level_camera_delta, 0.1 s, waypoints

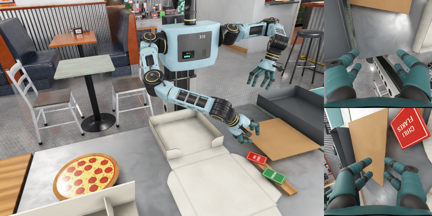R 346 550 708, 69 69 21, -66 72 -20, 25, tips 18 -20 131, 19 21 131, -19 21 131, -19 -21 131. L 481 461 1008, -33 94 -11, -89 -34 -30, 81, tips 19 49 131, 19 -48 131, -19 -48 131, -19 48 131. Base. Camera 622, -2 50 87, 100 5 0

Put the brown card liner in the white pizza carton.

R510530505500500500499t500500500i500500500m500500500r500500500 L501500500500500500501t500501500i500500500m500500500r500500500 B501501500
